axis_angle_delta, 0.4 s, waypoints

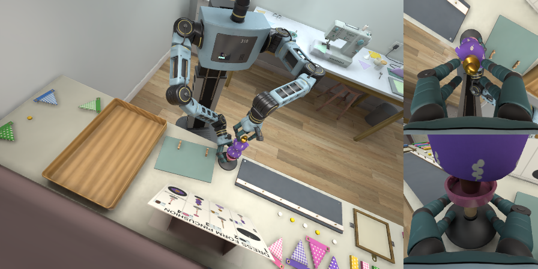R 513 11 41, 92 21 -34, 22 -98 0, 59, tips 19 -38 131, 19 38 131, -19 37 131, -19 -38 131. L 496 12 267, 0 0 -100, 3 -100 0, 35, tips 18 25 131, 19 -26 131, -19 -25 131, -19 25 131. Base. Camera 865 -350 937, -49 21 -85, 14 98 16

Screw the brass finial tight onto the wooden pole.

right position: -0.1 -0.1 -1.0; rotation: -0.36 0.93 0.01 1.0; gripper: 5.9; thumb: 0.0 0.0 0.0; index: 0.0 0.0 0.0; middle: 0.0 -0.9 -0.1; ring: 0.0 0.9 -0.1
left position: 1.2 -1.6 0.0; rotation: -0.01 0.00 1.00 61.8; gripper: 3.5; thumb: 0.0 0.0 0.0; index: 0.0 0.0 0.0; middle: 0.0 0.0 0.0; ring: 0.0 0.0 0.0
base: 0.0 0.0 0.0
